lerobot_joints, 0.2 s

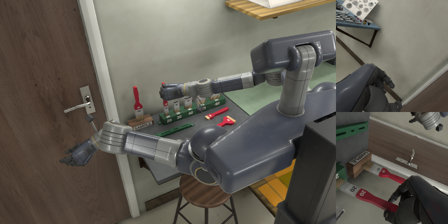R joints 11 90 -105 68 18 -17 4, 706 85 185, 94 1 -35, -2 100 -2, 6, tips 15 31 124, 16 60 126, 7 44 68, -10 42 60, -21 41 55. L joints 43 93 -131 57 49 -82 -164, 577 606 119, 58 68 -44, 77 -63 4, 18, tips 15 -24 125, 16 -70 126, 6 -44 74, -10 -40 66, -21 -39 59. Torso joints 521. Base. Camera -401 527 959, 74 -30 -60, -42 -90 -7
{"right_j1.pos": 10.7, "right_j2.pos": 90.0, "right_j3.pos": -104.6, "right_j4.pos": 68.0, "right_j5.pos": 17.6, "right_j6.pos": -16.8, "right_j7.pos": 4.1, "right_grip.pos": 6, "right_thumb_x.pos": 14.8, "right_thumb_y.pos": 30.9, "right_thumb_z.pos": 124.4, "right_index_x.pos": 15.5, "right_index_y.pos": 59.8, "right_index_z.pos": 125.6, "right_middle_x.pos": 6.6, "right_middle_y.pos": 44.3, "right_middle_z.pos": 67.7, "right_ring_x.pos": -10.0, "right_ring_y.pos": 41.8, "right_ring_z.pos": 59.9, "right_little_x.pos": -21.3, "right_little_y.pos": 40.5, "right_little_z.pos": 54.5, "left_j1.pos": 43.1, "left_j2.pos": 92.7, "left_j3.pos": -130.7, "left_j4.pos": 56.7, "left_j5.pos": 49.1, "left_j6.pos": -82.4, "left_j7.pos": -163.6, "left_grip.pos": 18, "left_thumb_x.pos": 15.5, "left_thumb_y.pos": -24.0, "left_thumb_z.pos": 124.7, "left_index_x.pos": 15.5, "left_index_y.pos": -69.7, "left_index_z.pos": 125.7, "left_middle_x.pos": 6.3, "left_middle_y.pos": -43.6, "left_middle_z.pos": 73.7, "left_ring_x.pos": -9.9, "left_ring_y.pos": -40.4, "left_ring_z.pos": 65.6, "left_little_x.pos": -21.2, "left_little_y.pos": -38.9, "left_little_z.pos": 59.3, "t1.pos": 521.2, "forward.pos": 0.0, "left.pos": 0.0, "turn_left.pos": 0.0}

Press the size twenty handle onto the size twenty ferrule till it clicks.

{"right_j1.pos": 10.6, "right_j2.pos": 89.9, "right_j3.pos": -104.7, "right_j4.pos": 67.7, "right_j5.pos": 17.7, "right_j6.pos": -16.7, "right_j7.pos": 4.1, "right_grip.pos": 0, "right_thumb_x.pos": 16.1, "right_thumb_y.pos": 36.8, "right_thumb_z.pos": 122.6, "right_index_x.pos": 16.3, "right_index_y.pos": 54.8, "right_index_z.pos": 124.5, "right_middle_x.pos": 6.5, "right_middle_y.pos": 44.1, "right_middle_z.pos": 66.8, "right_ring_x.pos": -10.1, "right_ring_y.pos": 42.0, "right_ring_z.pos": 59.5, "right_little_x.pos": -20.8, "right_little_y.pos": 40.5, "right_little_z.pos": 54.6, "left_j1.pos": 43.1, "left_j2.pos": 92.6, "left_j3.pos": -130.7, "left_j4.pos": 56.6, "left_j5.pos": 49.2, "left_j6.pos": -82.4, "left_j7.pos": -163.6, "left_grip.pos": 18, "left_thumb_x.pos": 15.6, "left_thumb_y.pos": -23.8, "left_thumb_z.pos": 124.7, "left_index_x.pos": 15.4, "left_index_y.pos": -69.4, "left_index_z.pos": 125.6, "left_middle_x.pos": 6.2, "left_middle_y.pos": -43.7, "left_middle_z.pos": 73.9, "left_ring_x.pos": -9.9, "left_ring_y.pos": -40.5, "left_ring_z.pos": 65.5, "left_little_x.pos": -20.8, "left_little_y.pos": -38.9, "left_little_z.pos": 59.3, "t1.pos": 521.1, "forward.pos": 0.0, "left.pos": 0.0, "turn_left.pos": 0.0}
